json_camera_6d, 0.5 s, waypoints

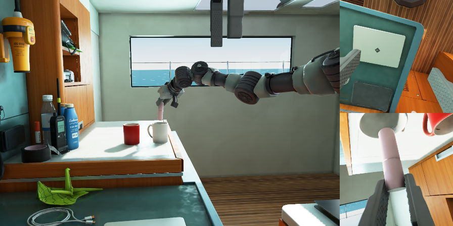R -48 -43 1301, -47 49 74, -82 8 -57, 24. L 98 -138 478, 1 99 13, 8 12 -99, 104. Camera 1248, -1 -99 -13
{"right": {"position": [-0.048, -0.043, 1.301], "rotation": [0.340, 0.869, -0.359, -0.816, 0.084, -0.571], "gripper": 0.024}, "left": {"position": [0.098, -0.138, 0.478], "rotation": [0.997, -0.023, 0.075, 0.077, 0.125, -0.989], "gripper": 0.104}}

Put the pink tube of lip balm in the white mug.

{"right": {"position": [-0.050, 0.007, 1.313], "rotation": [0.337, 0.869, -0.363, -0.821, 0.083, -0.564], "gripper": 0.000}, "left": {"position": [0.098, -0.138, 0.478], "rotation": [0.997, -0.024, 0.075, 0.077, 0.125, -0.989], "gripper": 0.104}}
